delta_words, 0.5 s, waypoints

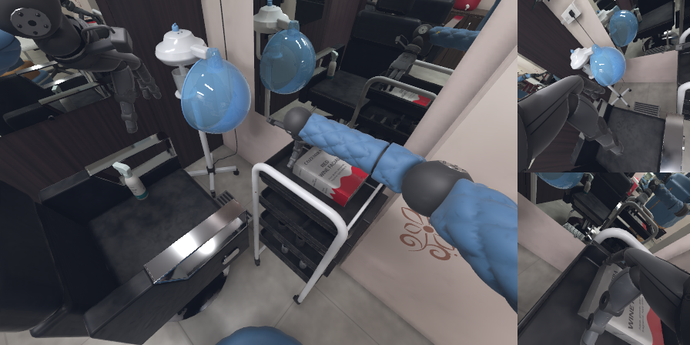R 156 510 527, 0 100 0, 69 0 72, 96, tips 17 -36 107, 29 107 123, 6 131 108, -21 131 104. L -234 243 386, 0 100 0, 2 0 -100, 96, tips 17 13 122, 29 -106 123, 6 -107 125, -18 -107 121. Camera 817, 0 75 66, 100 0 0

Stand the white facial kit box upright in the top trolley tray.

R right 16 down 1 near 32 tipaway 0t500499499i500495502m500500500r500500500 L right 0 tipaway 0
